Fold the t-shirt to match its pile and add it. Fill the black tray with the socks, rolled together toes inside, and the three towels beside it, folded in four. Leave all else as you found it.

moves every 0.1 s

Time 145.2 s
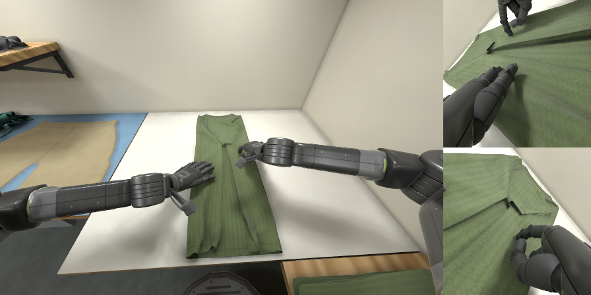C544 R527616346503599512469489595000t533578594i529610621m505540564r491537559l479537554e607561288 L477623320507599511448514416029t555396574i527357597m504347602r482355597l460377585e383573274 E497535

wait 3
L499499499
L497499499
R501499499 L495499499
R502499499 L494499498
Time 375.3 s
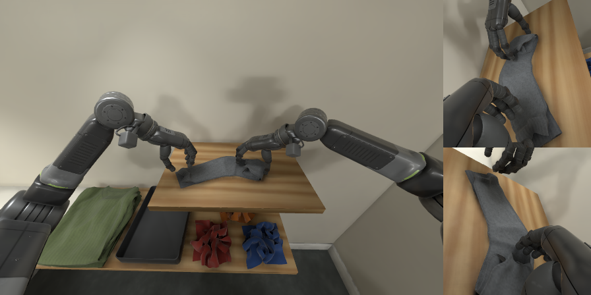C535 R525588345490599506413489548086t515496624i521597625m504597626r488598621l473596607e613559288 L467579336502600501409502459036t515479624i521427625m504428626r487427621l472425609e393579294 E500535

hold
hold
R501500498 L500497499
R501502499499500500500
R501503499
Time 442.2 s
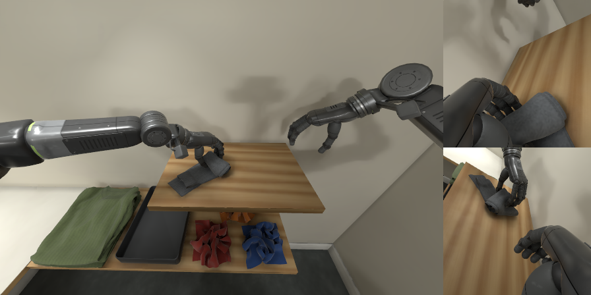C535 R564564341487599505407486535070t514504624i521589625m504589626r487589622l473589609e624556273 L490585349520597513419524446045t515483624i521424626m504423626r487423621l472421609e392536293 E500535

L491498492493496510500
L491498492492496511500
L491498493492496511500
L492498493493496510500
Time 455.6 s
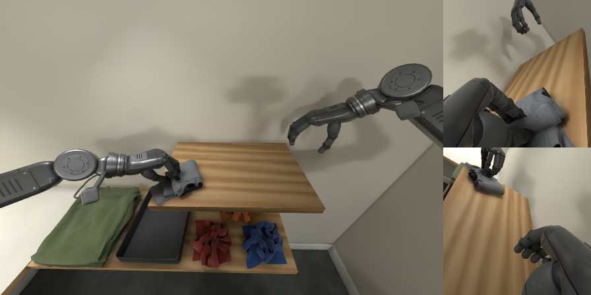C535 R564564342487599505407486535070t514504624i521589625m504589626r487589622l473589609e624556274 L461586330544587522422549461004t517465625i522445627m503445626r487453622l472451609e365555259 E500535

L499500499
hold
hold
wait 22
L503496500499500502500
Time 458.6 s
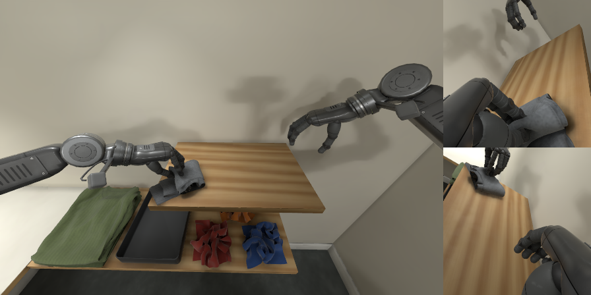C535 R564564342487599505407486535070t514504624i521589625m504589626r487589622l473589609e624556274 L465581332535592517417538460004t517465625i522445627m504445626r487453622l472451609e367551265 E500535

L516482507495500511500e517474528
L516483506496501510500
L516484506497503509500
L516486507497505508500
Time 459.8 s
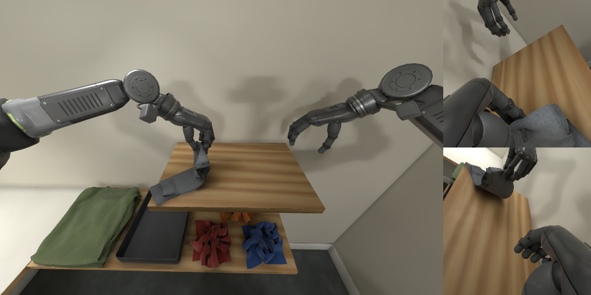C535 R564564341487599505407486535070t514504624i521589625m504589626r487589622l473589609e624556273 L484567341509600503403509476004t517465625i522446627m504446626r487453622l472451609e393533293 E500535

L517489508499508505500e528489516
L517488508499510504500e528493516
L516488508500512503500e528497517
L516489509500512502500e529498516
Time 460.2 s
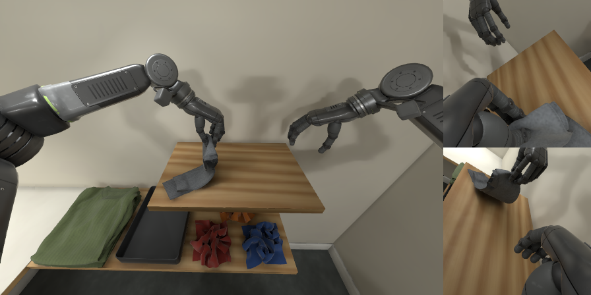C535 R564564341487599505407486535070t514504624i521589625m504589626r487589622l473589609e624556273 L492563345503600501400503492004t518465625i522446627m504446626r487453621l472451609e404530300 E500535

L515490508500512502500
L514491508500511502500
L511491506501510501500
L508493505500507501500
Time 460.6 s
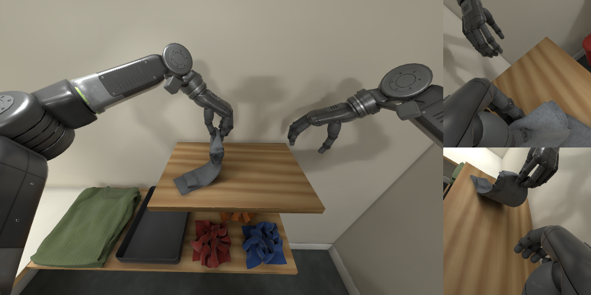C535 R564564341487599505407486535070t514504624i521589625m504589626r487589622l473589609e624556273 L497559349501600501400501506004t518465625i522446627m504446626r487453621l472451609e414530304 E500535

L506495502500505501500
hold
L500498499
hold
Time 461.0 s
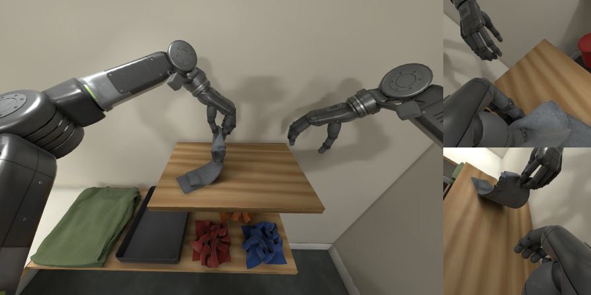C535 R563564341487599505407486535070t514504624i521589625m504589626r487589622l473589609e624556273 L499559349500600500400500509004t518465625i522446627m504446626r487453621l472451609e418530306 E500535

hold
hold
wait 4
L497494497
L495489496500500499500
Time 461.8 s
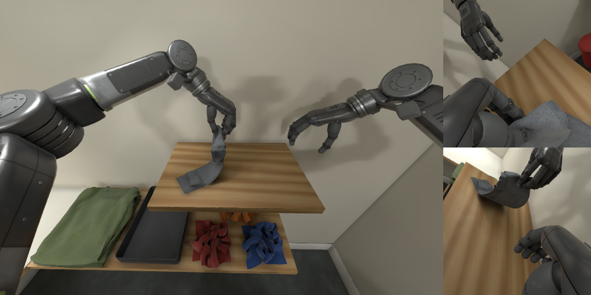C535 R564564341487599505407486535070t514504624i521589625m504589626r487589622l473589609e624556273 L498558349500600500400500509004t518465625i522446627m504446626r487453621l472451609e418529306 E500535

L492483494500499498500
L490479493500498498500
L489477493500498498500e493490493
L490477493499499498500e494490493
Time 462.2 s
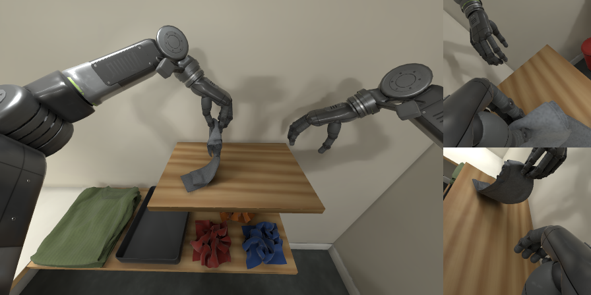C535 R563564341487599505407486535070t514504624i521589625m504589626r487589622l473589609e624556273 L496552348502600500400502507004t518465625i522446627m504446626r487453621l472451609e415527303 E500535

L490478493499499498500
L490477494500498498500
L489477494500497498500
L488477494500497497500
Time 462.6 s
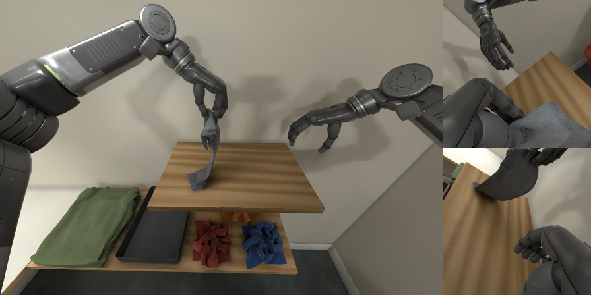C535 R564564341487599505407486535070t514504624i521589625m504589626r487589622l473589609e624556273 L492542345505600500400505504004t518465625i522446627m504446626r487453621l472451609e413524301 E500535

L487478494500497497500
L488478494500497497500
L489480495500497498500
L490483496500498498500e496492494
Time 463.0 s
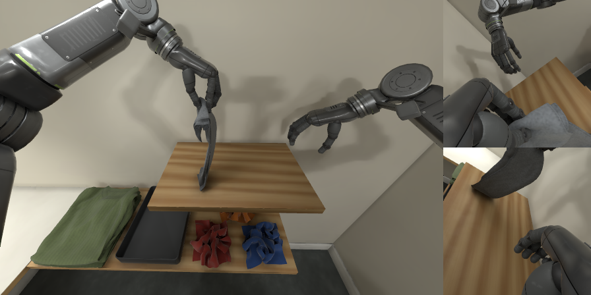C535 R564564341487599505407486535070t514504624i521589625m504589626r487589622l473589609e624556273 L488534344509600500400509500004t518465625i522446627m504446626r487453621l472451609e410522299 E500535

L492487496500498499500
L494490497
hold
hold
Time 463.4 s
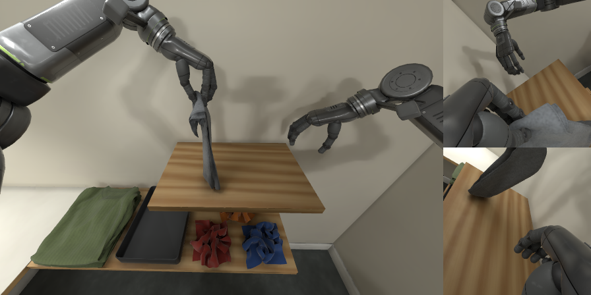C535 R564564341487599505407486535070t514504624i521589625m504589626r487589622l473589609e624556273 L486530343510599500401510498004t518465625i522446627m504446626r487453621l472451609e409519297 E500535

L499499498500500499500
hold
hold
hold
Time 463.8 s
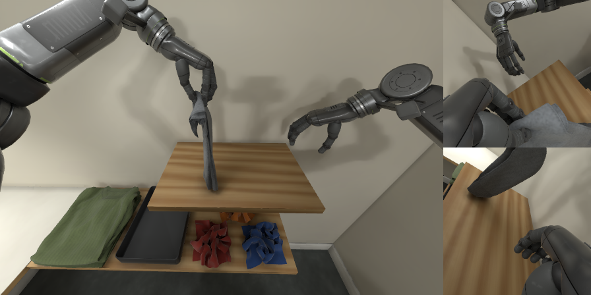C535 R564564341487599505407486535070t514504624i521589625m504589626r487589622l473589609e624556273 L486530343511599500401511498004t518465625i522446627m504446626r487453621l472451609e408520297 E500535

hold
hold
hold
hold
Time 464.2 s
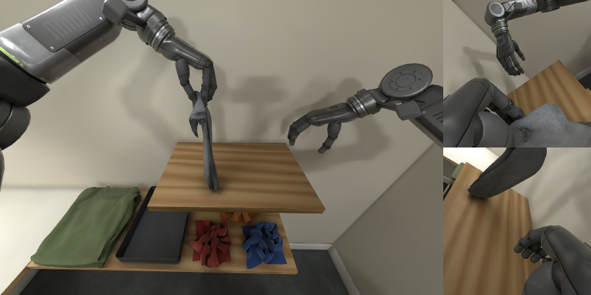C535 R564564341487599505407486535070t514504624i521589625m504589626r487589622l473589609e624556273 L486530343511599500401511498004t518465625i522446627m504446626r487453621l472451609e408520297 E500535

hold
hold
Rt501505500i500494500m500495500r500496500l500497500 L507498502
Rt501511500i500488500m500489500r500490500l500491500 L515497506500501500500
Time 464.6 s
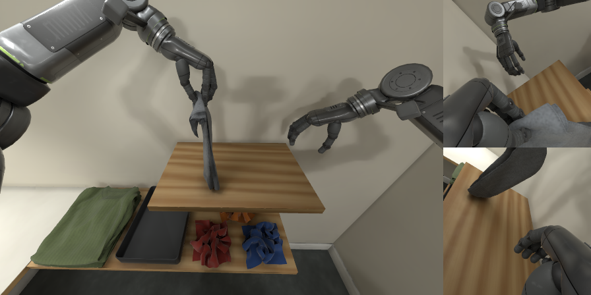C535 R564564341487599505407486535068t515505624i521588625m504589626r488589622l473588610e624556273 L487530343511599500401511498004t518465625i522446627m504446626r487453621l472451609e409520297 E500535

Rt500512500i500488500m500488500r500489500l500491500 L522497510500502500500
Rt500504500i500498500m500499500r500494500l500496499 L523498511
Rt500507499i500497500m500499499r500496500l499499499 L517500510500502500500
Rt500502500m500497500 L508503508
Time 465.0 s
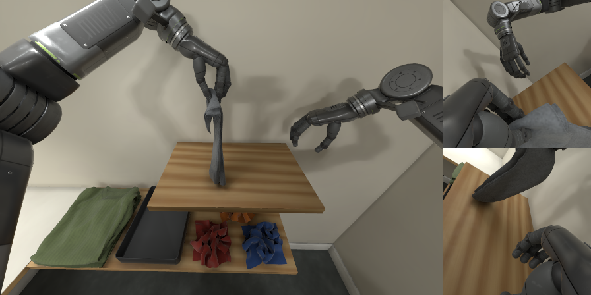C535 R564564341487599505407486535050t515515624i521579625m504580626r488579622l473580610e624556273 L495530347511599500401511500004t518465625i522446627m504446626r487453621l472451609e419519301 E500535

R497497498t500501500i500498500m500497500 L498512506
R497496498t500505500i500495500m500496500 L491521504e490509502
R494497498500500499500t500501500i500499500m500499500 L487524501501500500500
R491498499t500499500 L485521500501500501500
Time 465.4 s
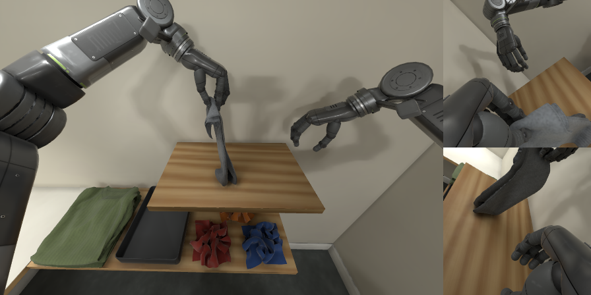C535 R563563341487599505407486535041t515520624i521574625m504576625r488577622l472579609e624555273 L494537350510599500401510501004t518465625i522446627m504446626r487453621l472451609e416522302 E500535

R487500498500500499500t500497500i500502500 L483519499
R483500498500500499500 L480518499500500501500
R478501498500500498500 L478517498
R476501498 L477516498500500502500
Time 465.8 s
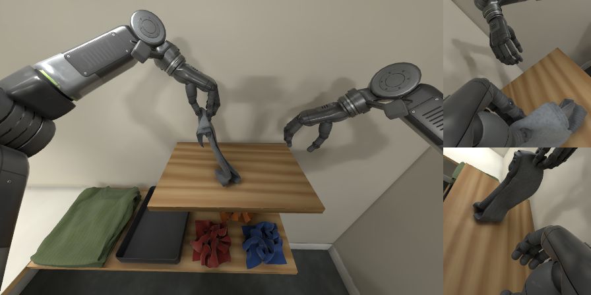C535 R558564341488599504407488535044t515517624i521576625m504576625r488577622l472579609e622555276 L488544350509600500400509501004t518465625i522446627m504446626r487453621l472451609e409527301 E500535

R475501498499500498500 L478517499
R476501498 L479516499e485508495
R476501498 L481516499e486507495
R476502497500500499500 L481516499
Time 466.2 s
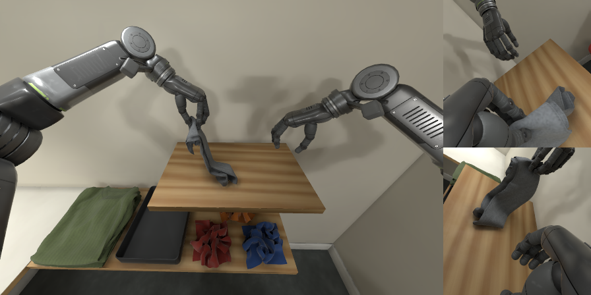C535 R548565341491600503407490535044t515517624i521576625m504576625r488577622l472579609e619555281 L479551350508600500400508501004t518465625i522446627m504446626r487453621l472451609e403530299 E500535

R474502497 L482516498
R474503498500500499500 L481516498
R472503498500500499500e489496513 L482516499
R471503498500500498500e488494513 L481516499
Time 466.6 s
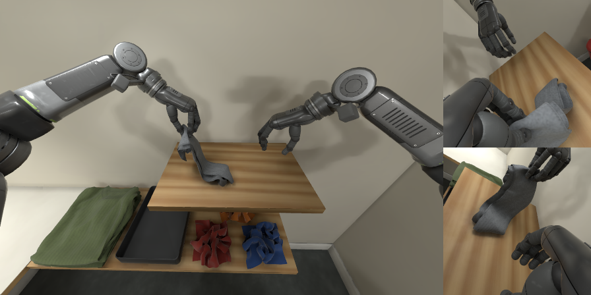C535 R538566340492600503407492535044t515517624i521576625m504576625r488577622l472579609e615554286 L472559350508600500400508501004t518465625i522446627m504446626r487453621l472451609e397535297 E500535

R471503498 L482515499
R472504497500500499500 L482515499
R472505498499500499500 L483515499
R472504498 L483515498
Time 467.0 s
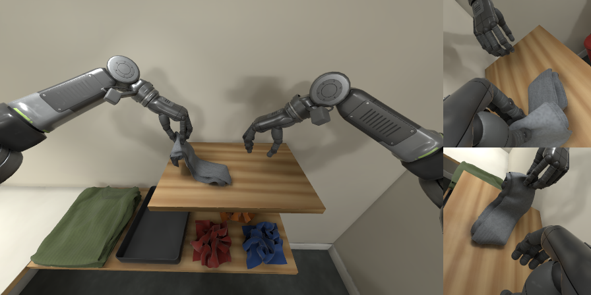C535 R527568340494600502407494535044t515517624i521576625m504576625r488577622l472579609e610553291 L465565351508600500400508501004t518465625i522446627m504446626r487453621l472451609e392539295 E500535

R473504498500500499500 L482515499
R474504497500500499500 L482514499
R474505497500500499500 L483514499e491505494
R474505498500500499500 L483514498
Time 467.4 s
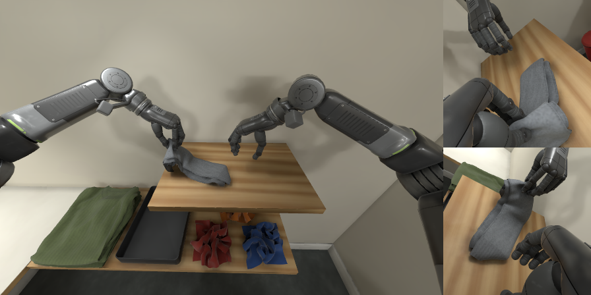C535 R517570340496600501407496535044t515517624i521576625m504576625r488577622l472579609e603552297 L458571351508600500400508501004t518465625i522446627m504446626r487453621l472451609e388542292 E500535

R474505498500500499500 L483514499
R474505498500500499500 L483514499
R474505497500500499500 L483514499
R475505497500500499500e481495511 L482514499
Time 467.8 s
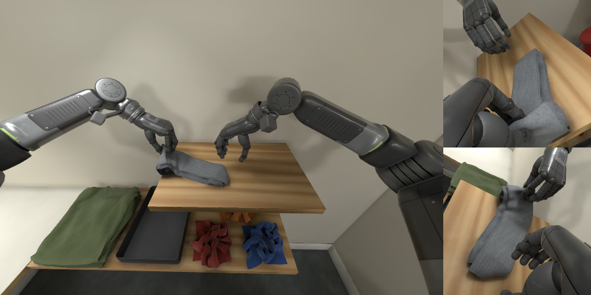C535 R505573339498600501406498535044t515517624i521576625m504576625r488577622l472579609e596552302 L451577351508600500400508501004t518465625i522446627m504446626r487453621l472451609e385545289 E500535

R475505497500500499500 L483514499
R476506498500500499500 L483513498
R478506498 L485511498
R482505498 L488510499
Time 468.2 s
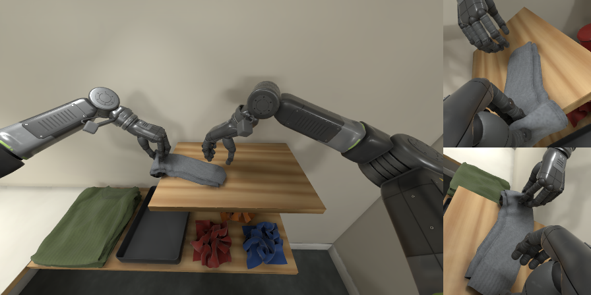C535 R496576339499600501406499535044t515517624i521576625m504576625r488577622l472579609e589551305 L444583351508600500400508501004t518465625i522446627m504446626r487453621l472451609e382548286 E500535

R486503498500500500500 L491507499
R491502498 L495504499
R496500498 L498502499
R499499498500500500500
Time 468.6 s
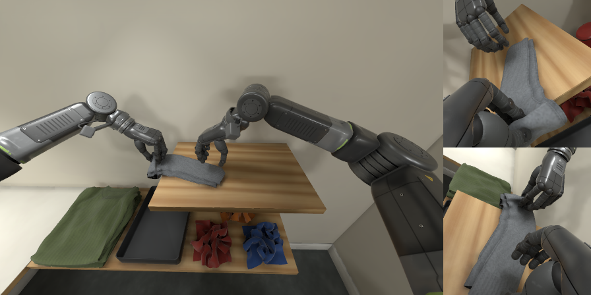C535 R491577339500600500406500535044t515517624i521576625m504576625r488577622l472579609e585551307 L441586351508600500400508501004t518465625i522446627m504446626r487453621l472451609e381550285 E500535

R501499499
hold
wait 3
R503499498 L503498498
R504499498
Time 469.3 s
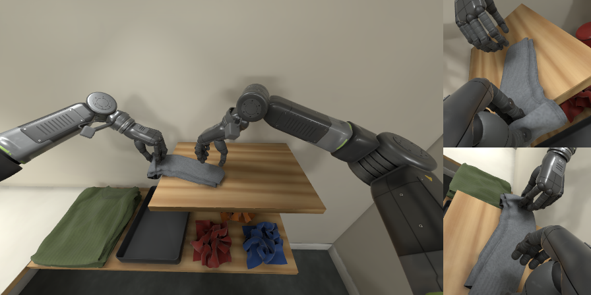C535 R491577339500600500406500535044t515517624i521576625m504576625r488577622l472579609e585551307 L441586351508600500400508501004t518465625i522446627m504446626r487453621l472451609e381550285 E500535

hold
R502499499
hold
hold
R500502499
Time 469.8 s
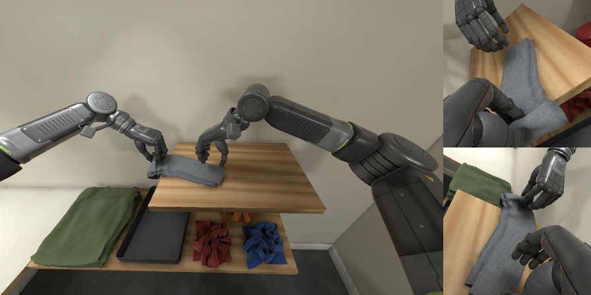C535 R492577339500600500406500535044t515517624i521576625m504576625r488577622l472579609e585551307 L441586351508600500400508501004t518465625i522446627m504446626r487453621l472451609e381550286 E500535

R500506500
R499511501
R499513502
R498515502
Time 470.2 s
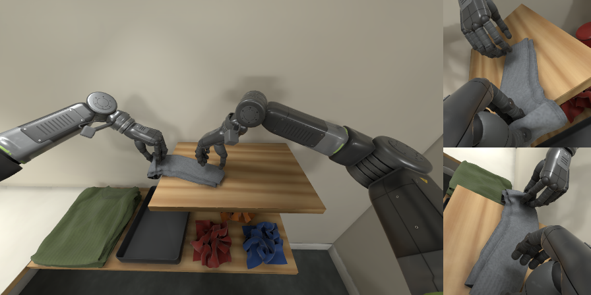C535 R491582340500600500406500535044t515517624i521576625m504576625r488577622l472579609e585553307 L441586351508600500400508501004t518465625i522446627m504446626r487453621l472451609e381550286 E500535

R498515501
R499513501
R499511501
R500509501e498501501
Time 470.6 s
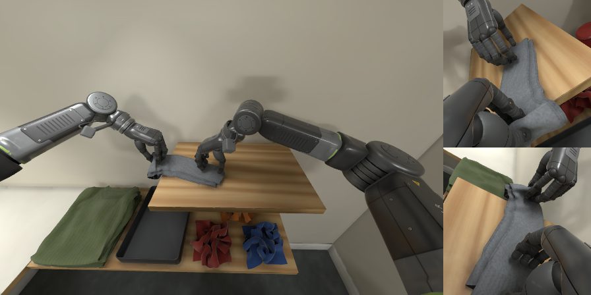C535 R490587340500600500406500535044t515517624i521576625m504576625r488577622l472579609e585556307 L441586351508600500400508501004t518465625i522446627m504446626r487453621l472451609e381550286 E500535

R500506500
R501502499500501500500
hold
hold
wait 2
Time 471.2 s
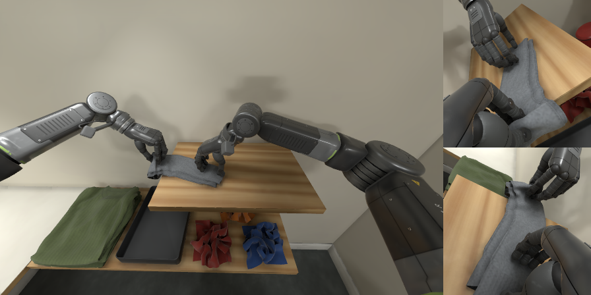C535 R490589341500600500407500536044t515517624i521576625m504576625r488577622l472579609e585556307 L441586351508600500400508501004t518465625i522446627m504446626r487453621l472451609e381550286 E500535

R501500499
hold
R501501499
R501501499
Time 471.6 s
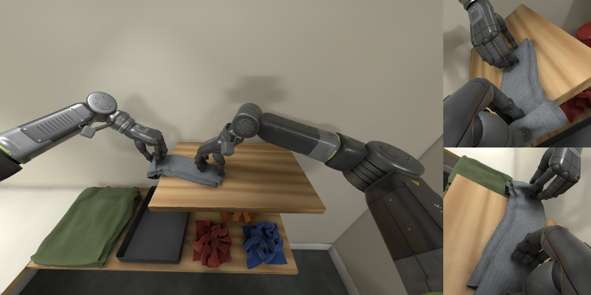C535 R490589341500600500407500536044t515517624i521576625m504576625r488577622l472579609e585556307 L441586351508600500400508501004t518465625i522446627m504446626r487453621l472451609e381550286 E500535

hold
R501501499
hold
hold
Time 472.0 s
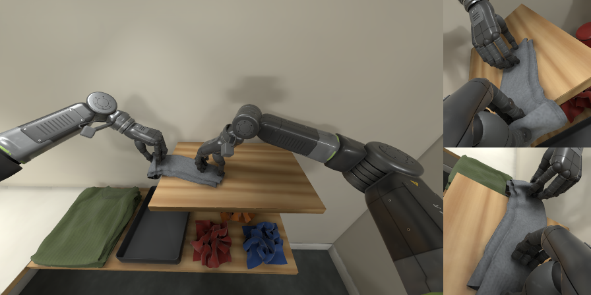C535 R489590341500600500407500536044t515517624i521576625m504576625r488577622l472579609e584557308 L441586351508600500400508501004t518465625i522446627m504446626r487453621l472451609e381550286 E500535

hold
Lt499481493i498512495m501504497r500497501l500498500
Lt498494497i499500499m500495499r500492500l498489501
Lt497508499i499487500m500488499r500481501l499477501
Lt497514499i499484499m500485499r500481500l501477500
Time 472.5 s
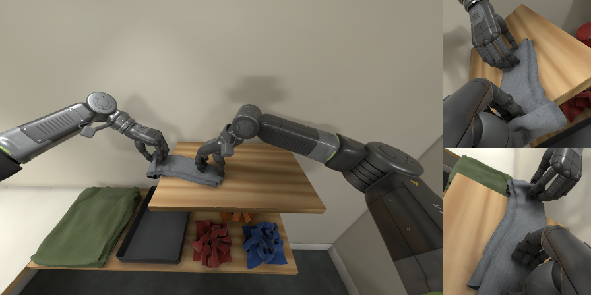C535 R489590341500600500407500536044t515517624i521576625m504576625r488577622l472579609e584557308 L441586351508600500400508501014t517468624i522439627m504438625r487441622l470436611e381550286 E500535

Lt497516500i499482499m500485500r501487500l502485499
Lt499509500i500491499m500491501r500491499l502494499
Lt500503500i500497499m500497500r500494500
Li500501499
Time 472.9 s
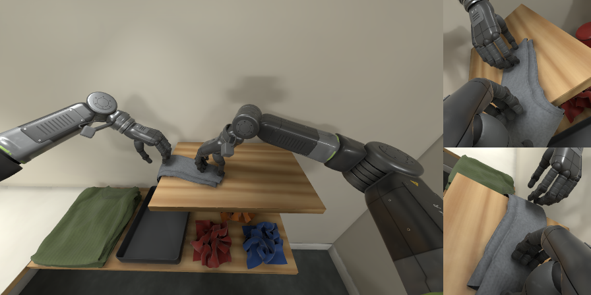C535 R489590341500600500407500536044t515517624i521576625m504576625r488577622l472579609e584557308 L441586351508600500400508501038t515480624i521427625m504427625r487428622l473426610e381550286 E500535

Lt500499500i500501500r500498500
hold
L500498499
L498498499
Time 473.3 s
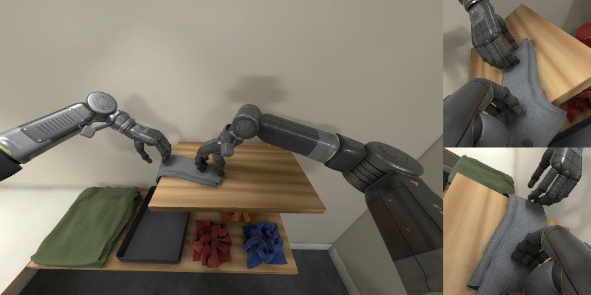C535 R489590341500600500407500536044t515517624i521576625m504576625r488577622l472579609e584557308 L441586351508600500400508501036t515479624i521427626m504428625r487427622l473426610e381550286 E500535

L496498499
L495497499
L494494499
L494489499e500493499
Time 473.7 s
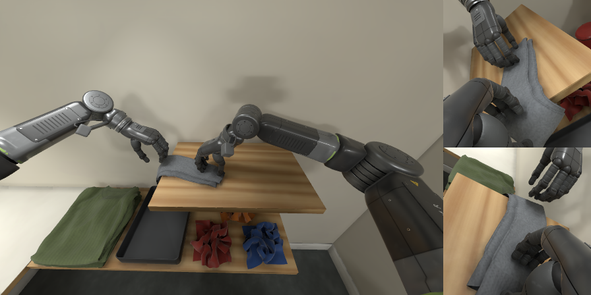C535 R489590341500600500407500536044t515517624i521576625m504576625r488577622l472579609e585557308 L438584351508600500400508501036t515479624i521427626m504428625r487427622l473426610e381550285 E500535

L495484499
L498479499
L503477498
R502500499 L507476498
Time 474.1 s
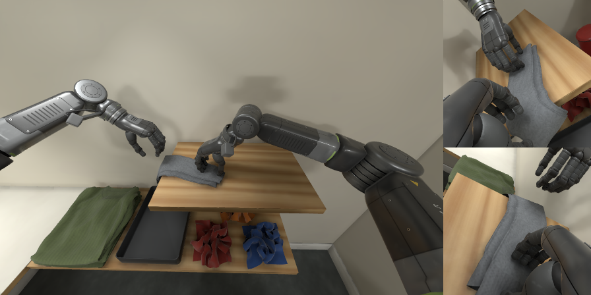C535 R490590341500600500407500536044t515517624i521576625m504576625r488577622l472579609e585557308 L437578351508600500400508501036t515479624i521427626m504428625r487427622l473426610e381546285 E500535

L508481499
L506489499
hold
hold
hold
